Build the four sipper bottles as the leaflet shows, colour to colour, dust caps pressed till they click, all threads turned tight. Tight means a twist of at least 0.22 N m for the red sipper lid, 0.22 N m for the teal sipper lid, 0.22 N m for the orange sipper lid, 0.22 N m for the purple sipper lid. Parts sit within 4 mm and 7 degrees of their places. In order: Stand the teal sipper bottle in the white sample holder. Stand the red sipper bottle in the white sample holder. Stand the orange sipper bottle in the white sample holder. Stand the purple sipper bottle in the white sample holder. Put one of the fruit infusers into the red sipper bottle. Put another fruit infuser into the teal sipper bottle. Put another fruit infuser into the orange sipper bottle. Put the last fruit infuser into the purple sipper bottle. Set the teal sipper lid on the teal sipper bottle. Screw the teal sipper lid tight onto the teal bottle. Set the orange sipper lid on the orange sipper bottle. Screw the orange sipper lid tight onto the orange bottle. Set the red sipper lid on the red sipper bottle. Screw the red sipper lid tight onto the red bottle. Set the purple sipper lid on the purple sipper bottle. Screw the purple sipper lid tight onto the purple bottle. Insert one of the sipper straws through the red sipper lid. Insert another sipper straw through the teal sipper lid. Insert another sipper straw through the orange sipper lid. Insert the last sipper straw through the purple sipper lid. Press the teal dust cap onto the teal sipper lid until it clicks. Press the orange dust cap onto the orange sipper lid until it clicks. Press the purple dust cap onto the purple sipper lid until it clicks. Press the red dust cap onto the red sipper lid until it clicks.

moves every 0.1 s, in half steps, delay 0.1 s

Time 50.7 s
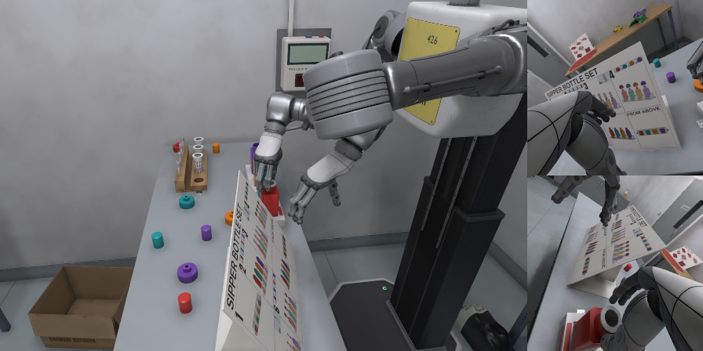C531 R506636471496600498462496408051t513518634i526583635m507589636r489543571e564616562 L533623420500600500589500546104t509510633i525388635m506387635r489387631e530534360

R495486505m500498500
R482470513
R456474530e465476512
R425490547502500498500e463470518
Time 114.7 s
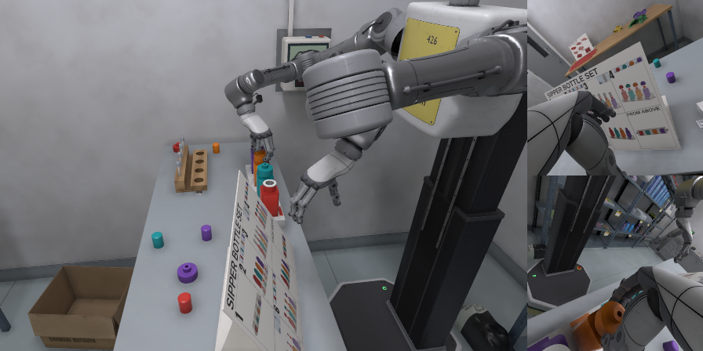C531 R501636517500600500561499420044t513519634i525580636m507580635r488547560e547577592 L533623420500600500589500546104t509510633i525388635m506387635r489387631e530535360

Rt499518497
R502502500500512500500t499517497
R502500500500532500500t499517497
R502500500500558502500t498517497
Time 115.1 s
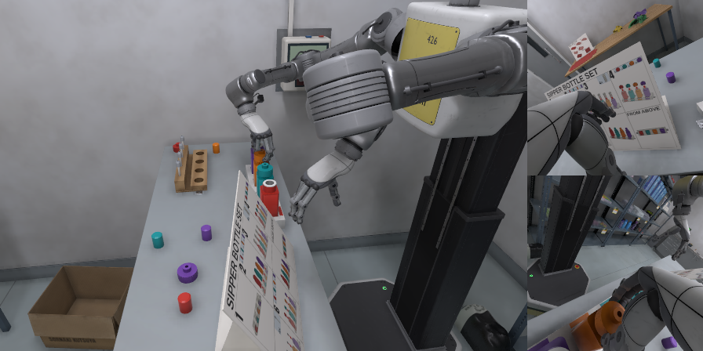C531 R500636517500600500551500414044t513519634i525580636m507581635r488547560e549577594 L533623420500600500589500546104t509510633i525388635m506387635r489387631e530535360

R504500499500584502500t498517497
R504500501500600500500t498516497
R502502502498604500500t498516497m500492498
R502502500498604502500t498516497e587552512
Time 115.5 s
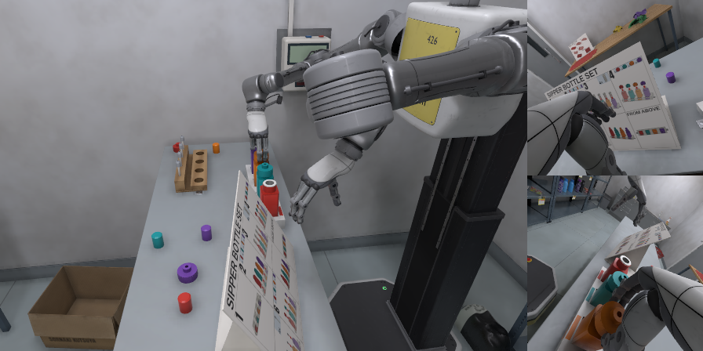C531 R500636517501600501485501401044t513519634i526580636m507581635r488547560e564579602 L534623420500600500589500546104t509510633i525388635m506387635r489387631e530535360

R504502499500604502500t498516497
R504502499500606502500t498516497e584610456
R504502497501606504500t498516497
R504502499503606504500t498516497
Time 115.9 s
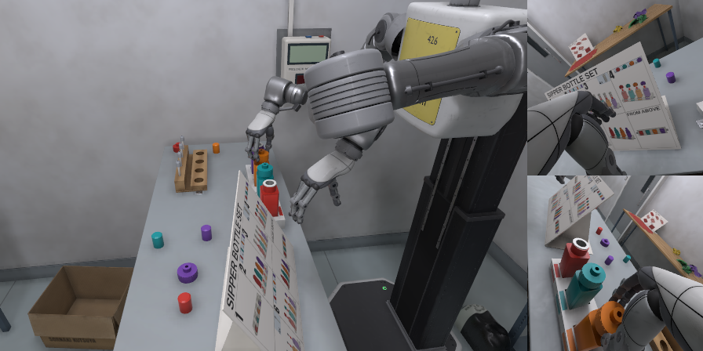C531 R500636517501600499419500441044t513519634i526580636m507581635r488547560e581600594 L534623420500600500589500546104t509510633i525388635m506387635r489387631e530534360

R504502499502606502500t498516497
R502502498502604502500t498516497
R502502498502604500500t498516497
R504500497502594500500t499508499i500496499m500496499
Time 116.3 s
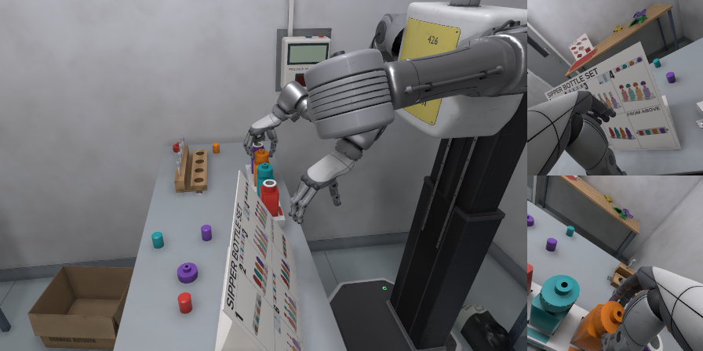C531 R500636517500600498401500516044t513519634i526580636m507581635r488547560e586621568 L534623420500600500589500546104t509510633i525388635m506387635r489387631e530535360

R504500499504572499500t500501500i499500500m500499500
R504500499504546499500t500499500i500501500m500501500
hold
R502500502502492500500t500499500i500501500m500501500
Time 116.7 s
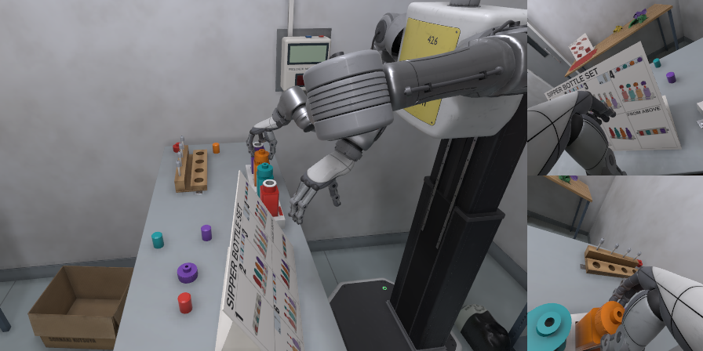C531 R501636516500600499413500550048t513518634i526581636m507582636r488547560e583627554 L533623419500600500589500546104t509510633i525388635m506387635r489387631e530535360

R502500502502468500500t500499500i500501500m500501500
R502500502500444500500t499495500i500506500m500505500e509470578
R502498502500418500500t499493500i500510500m500507500r500498505
R502498502498402500500t499495500i500507500r501497507
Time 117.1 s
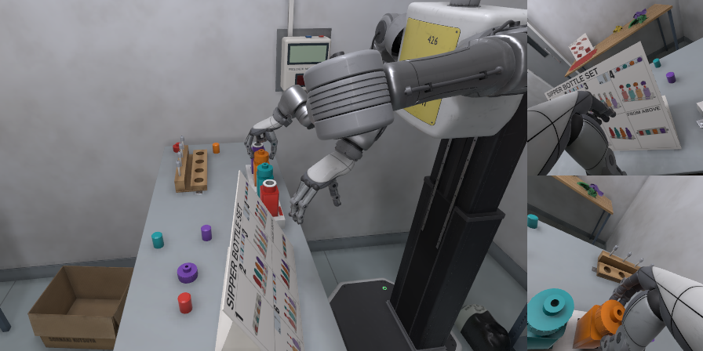C531 R501637517501600501401500511057t513514634i526587636m507587636r488547561e585620569 L534623420500600500589500546104t509510633i525388635m506387635r489387631e530535360

R502496502498396500500t500499500i500503500r501499506
R502496500496396501500i500499500r500499506
R502496500496396501500r500499505
R502494500496396501500
